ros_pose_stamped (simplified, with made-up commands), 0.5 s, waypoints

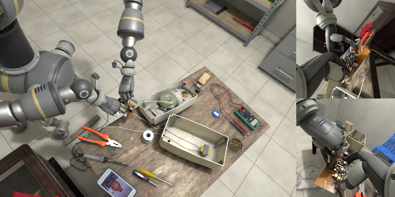R 567 -200 114, 6 27 -96, 98 -21 0, 59, tips 12 5 105, 21 77 105, 6 76 105, -8 36 48, -18 34 43. L 609 -153 111, 29 -29 -91, 16 95 -25, 0, tips 13 -34 104, 15 -47 105, 5 -38 53, -9 -36 47, -18 -35 43. Camera 669 -588 853, 4 53 -85, 98 13 12
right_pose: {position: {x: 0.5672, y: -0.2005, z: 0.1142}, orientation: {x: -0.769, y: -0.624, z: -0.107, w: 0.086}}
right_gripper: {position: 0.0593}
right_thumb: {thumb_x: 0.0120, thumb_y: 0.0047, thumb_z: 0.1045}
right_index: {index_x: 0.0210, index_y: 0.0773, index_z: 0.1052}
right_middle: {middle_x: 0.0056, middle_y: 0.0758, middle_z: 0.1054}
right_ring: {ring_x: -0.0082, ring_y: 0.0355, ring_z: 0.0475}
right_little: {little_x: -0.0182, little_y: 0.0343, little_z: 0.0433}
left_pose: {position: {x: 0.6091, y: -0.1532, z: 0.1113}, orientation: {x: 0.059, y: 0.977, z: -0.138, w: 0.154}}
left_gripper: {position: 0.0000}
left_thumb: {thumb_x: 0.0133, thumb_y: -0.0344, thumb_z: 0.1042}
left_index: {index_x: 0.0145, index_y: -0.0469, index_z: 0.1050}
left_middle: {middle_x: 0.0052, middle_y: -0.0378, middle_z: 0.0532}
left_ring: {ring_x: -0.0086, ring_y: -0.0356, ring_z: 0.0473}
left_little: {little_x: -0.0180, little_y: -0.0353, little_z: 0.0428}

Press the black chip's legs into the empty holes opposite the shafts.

right_pose: {position: {x: 0.5671, y: -0.2011, z: 0.1144}, orientation: {x: -0.771, y: -0.622, z: -0.107, w: 0.085}}
right_gripper: {position: 0.0452}
right_thumb: {thumb_x: 0.0151, thumb_y: 0.0381, thumb_z: 0.0984}
right_index: {index_x: 0.0193, index_y: 0.0598, index_z: 0.1045}
right_middle: {middle_x: 0.0052, middle_y: 0.0588, middle_z: 0.1027}
right_ring: {ring_x: -0.0082, ring_y: 0.0352, ring_z: 0.0477}
right_little: {little_x: -0.0177, little_y: 0.0334, little_z: 0.0433}
left_pose: {position: {x: 0.6099, y: -0.1526, z: 0.1097}, orientation: {x: 0.059, y: 0.977, z: -0.138, w: 0.154}}
left_gripper: {position: 0.0005}
left_thumb: {thumb_x: 0.0148, thumb_y: -0.0430, thumb_z: 0.1014}
left_index: {index_x: 0.0147, index_y: -0.0391, index_z: 0.1017}
left_middle: {middle_x: 0.0051, middle_y: -0.0379, middle_z: 0.0534}
left_ring: {ring_x: -0.0080, ring_y: -0.0352, ring_z: 0.0475}
left_little: {little_x: -0.0180, little_y: -0.0351, little_z: 0.0430}
